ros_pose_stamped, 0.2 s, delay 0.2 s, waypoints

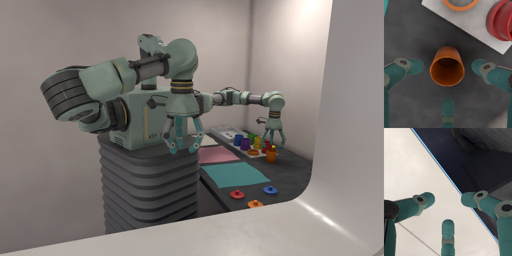R 382 -131 1169, 0 0 -100, 0 100 0, 39, tips 0 -28 146, 24 14 146, -24 14 146. L 210 636 972, 0 -1 -100, -58 81 0, 69, tips 0 42 147, 37 -21 146, -37 -21 146. Base. Camera 919 -583 1396, -72 65 -24, 67 74 1
right_pose: {position: {x: 0.3823, y: -0.1310, z: 1.1691}, orientation: {x: -0.001, y: -1.000, z: 0.000, w: 0.002}}
right_gripper: {position: 0.0395}
right_thumb: {thumb_x: 0.0000, thumb_y: -0.0279, thumb_z: 0.1464}
right_index: {index_x: 0.0239, index_y: 0.0139, index_z: 0.1461}
right_middle: {middle_x: -0.0239, middle_y: 0.0139, middle_z: 0.1461}
left_pose: {position: {x: 0.2097, y: 0.6363, z: 0.9723}, orientation: {x: 0.305, y: -0.952, z: 0.003, w: 0.003}}
left_gripper: {position: 0.0691}
left_thumb: {thumb_x: 0.0000, thumb_y: 0.0425, thumb_z: 0.1466}
left_index: {index_x: 0.0370, index_y: -0.0215, index_z: 0.1462}
left_middle: {middle_x: -0.0369, middle_y: -0.0209, middle_z: 0.1463}
base: {forward: 0.0000, left: 0.0000, turn_left: 0.000}

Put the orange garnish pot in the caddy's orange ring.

right_pose: {position: {x: 0.3816, y: -0.1302, z: 1.1700}, orientation: {x: -0.001, y: -1.000, z: 0.000, w: 0.001}}
right_thumb: {thumb_x: 0.0000, thumb_y: -0.0280, thumb_z: 0.1464}
right_index: {index_x: 0.0243, index_y: 0.0140, index_z: 0.1462}
right_middle: {middle_x: -0.0243, middle_y: 0.0140, middle_z: 0.1462}
left_pose: {position: {x: 0.2140, y: 0.6351, z: 0.9323}, orientation: {x: 0.305, y: -0.952, z: 0.001, w: -0.001}}
left_gripper: {position: 0.0686}
left_thumb: {thumb_x: 0.0000, thumb_y: 0.0426, thumb_z: 0.1466}
left_index: {index_x: 0.0370, index_y: -0.0220, index_z: 0.1463}
left_middle: {middle_x: -0.0366, middle_y: -0.0207, middle_z: 0.1465}
base: {forward: 0.0001, left: 0.0001, turn_left: -0.001}
